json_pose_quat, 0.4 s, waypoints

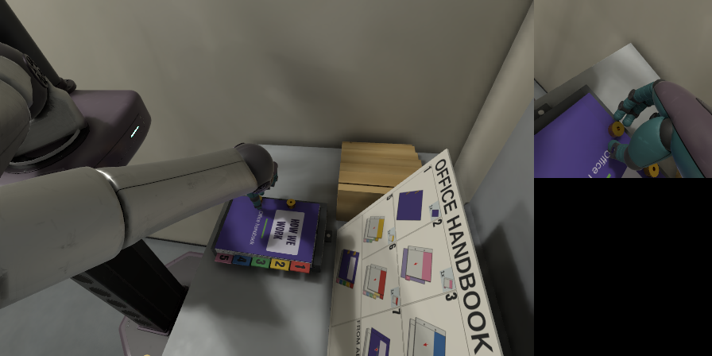R 350 131 67, 1 -1 -100, -29 96 -1, 26, tips 15 26 124, 24 68 125, 7 67 125, -10 40 66, -22 39 59. Base. Camera 535 -267 586, -25 64 -72, 97 22 -13
{"arm": {"position": [0.350, 0.131, 0.067], "rotation": [0.002, -0.145, 0.989, -0.005], "gripper": 0.026, "thumb": [0.015, 0.026, 0.124], "index": [0.024, 0.068, 0.125], "middle": [0.007, 0.067, 0.125], "ring": [-0.010, 0.040, 0.066], "little": [-0.022, 0.039, 0.059]}, "base": [0.000, 0.000, 0.000]}

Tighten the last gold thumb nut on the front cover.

{"arm": {"position": [0.349, 0.132, 0.067], "rotation": [-0.002, -0.612, 0.791, 0.000], "gripper": 0.027, "thumb": [0.014, 0.026, 0.124], "little": [-0.021, 0.038, 0.059]}}
